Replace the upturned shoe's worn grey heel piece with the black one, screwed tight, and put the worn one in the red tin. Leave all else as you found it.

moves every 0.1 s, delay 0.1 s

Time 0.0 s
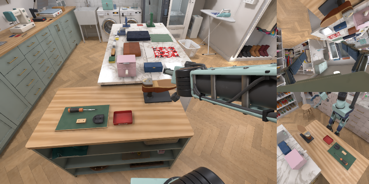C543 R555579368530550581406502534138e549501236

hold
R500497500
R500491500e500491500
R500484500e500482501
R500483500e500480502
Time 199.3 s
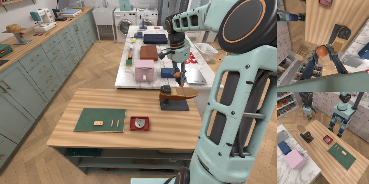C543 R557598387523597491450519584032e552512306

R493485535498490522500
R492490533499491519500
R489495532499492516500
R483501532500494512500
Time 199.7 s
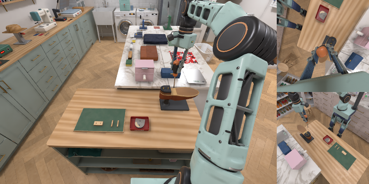C543 R553591401493599489435504576032e560525319

R479507530500496508500
R484513520
R492517509500500501500
R498513502
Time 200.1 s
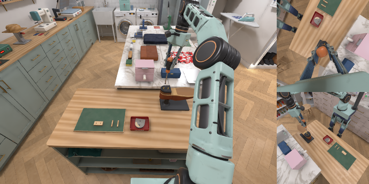C543 R546594411484598488431497572032e557540332

R500507500
hold
hold
hold
hold
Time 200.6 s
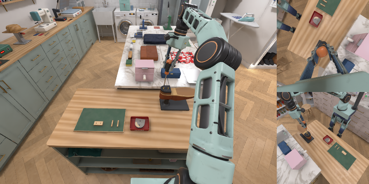C543 R546597412483598489431497572032e558540333

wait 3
R501507500
R501513500500500501500
R501512500
R500508501
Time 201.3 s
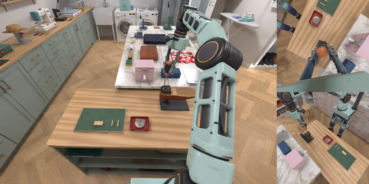C543 R546600412483598488431496572032e559540332

R499506500
R500505500
R500505501
R500505501
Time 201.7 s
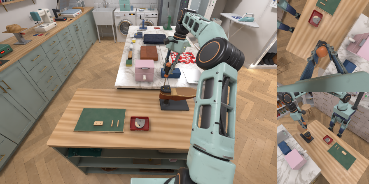C543 R546602412483598489431496572032e559540332

hold
hold
R501505501500507501500
R501505501500515501500
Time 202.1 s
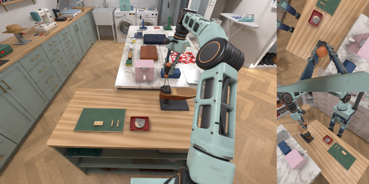C543 R546602412482598489432496573032e559540333

R501505500500520501500
R500505500500522501500
R500505500500523501500
R500505500500523501500
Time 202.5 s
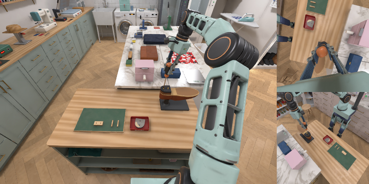C543 R546602412478597495457495590032e562535328

R500505500500524501500
R500505500500523501500
R499505501500523501500
R499505501500524501500
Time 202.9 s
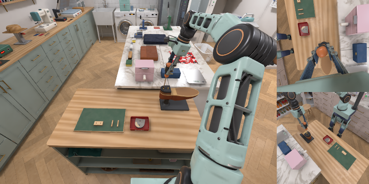C543 R546602411476597503490494599032e563529322

R499505501500524501500
R500505500500523501500
R500505500500523501500
R499505500500523501500
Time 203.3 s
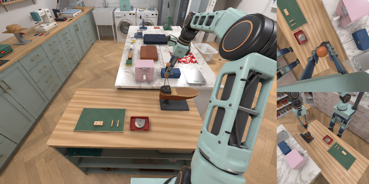C543 R546602411477597511525495597032e562523317

R499505500500523500500
R499505500500523500500
R499505501500524501500
R500505501500523501500
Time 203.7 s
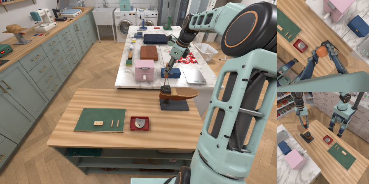C543 R546602410481596519557495582032e558517312

R499505501500524501500
R499505500500526501500
R499505500500537501500
R498505500500547502500
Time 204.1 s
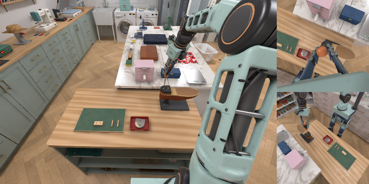C543 R545602410488596525584496554032e553514308

R498505500500547502500
R499505501500539502500
R500505501499523502500
hold
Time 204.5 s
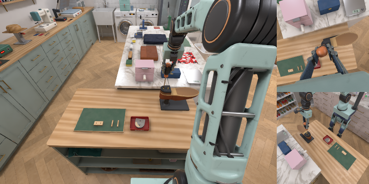C543 R544602410503596529600498495032e543511306

hold
R500505500500501500500
hold
R500505500
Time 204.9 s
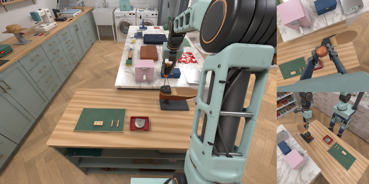C543 R544602410504596529600499491032e542511306

R500505500499502501500
R500505500499517501500
R499506500500534502500
R498506501500547502500
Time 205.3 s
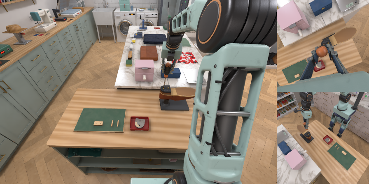C543 R544602410507596528597500474032e540511306

R498506502499555503500
R499506502500558503500
R500506502500558503500
R501505502501559503500
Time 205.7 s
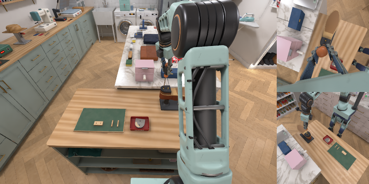C543 R544603411522596515547503412032e530516313

R501505503501559503500
R501505502501560502500
R502505503500559502500
R502504502500553501500
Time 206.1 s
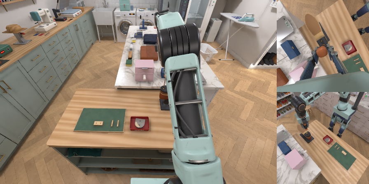C543 R544603412521597494462503408032e526529326

R502504501501545501500
R501504500501527500500
hold
R500504501500502499500
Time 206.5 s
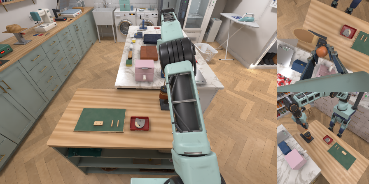C543 R545603412513598485420501440032e529540336

hold
hold
R501497501
R500491501500499499500
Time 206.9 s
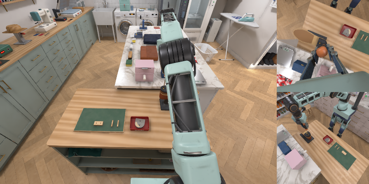C543 R545603412514598484420502440032e529541336

R500491500500491499500
R498496499500481499500
R498499499500467499500
R498499498500455498500e493467475
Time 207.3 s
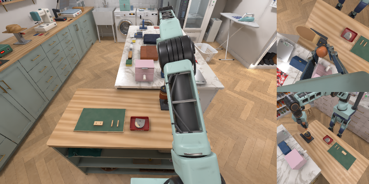C543 R544600412518598488434503425032e528539334

R498499497500448497500
R498499497500446497500
R499500497499445498500
R501500496499446498500
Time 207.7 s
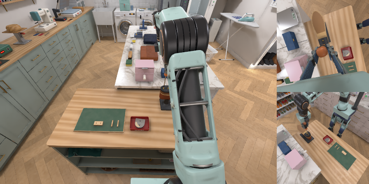C543 R544600411525597505506504400032e526524322

R502500496499445498500
R502500497499444497500
R502500498499446497500
R502500498499448498500
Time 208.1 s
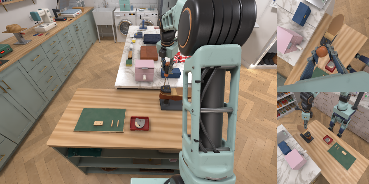C543 R544601410517596523578501438032e533513309

R503500498499449498500
R503500499499449498500
R503501500499449498500
R503500501500449498500
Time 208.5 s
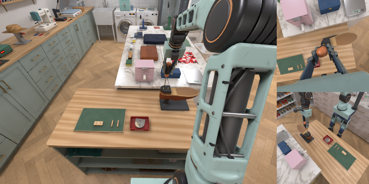C543 R545601409499596528599498511032e543510304

R503500501500447497500
R503500502500445497500
R502501503499446498500
R502501503499445498500
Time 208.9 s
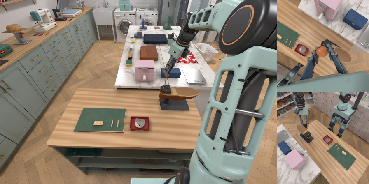C543 R546600410482596519561495579032e554514309

R501501503500445497500
R500501503500445497500
R498501503500446498500
R498501503500447498500
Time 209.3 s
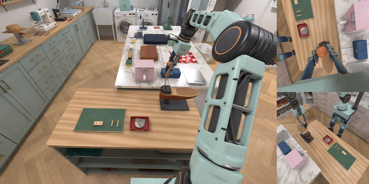C543 R547601411477597500481495598032e561527321

R499500502500458498500
R499500501500470498500
R499500501500484499500
hold
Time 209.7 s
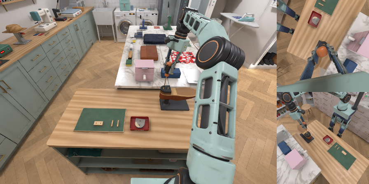C543 R546601412482598488432496573032e559539332

hold
hold
R500505500
R500509500500500501500
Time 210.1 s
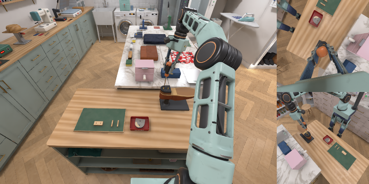C543 R546601412482598488431496572032e558540333

R501507500
R501504500500502500500
R500504500500510500500
R500504500500521501500
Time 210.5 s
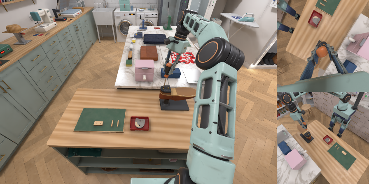C543 R546603412481598489433495574032e559540332

R500504499500538502500
R500504499500551502500
R499504498500558502500e503464466
R499504498500560502500
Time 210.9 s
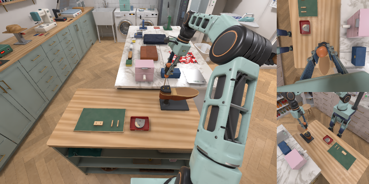C543 R546603411475597503488494599032e562530324

R498504499500560503500
R498504499499558503500
R498504499499559502500
R498504499499558502500
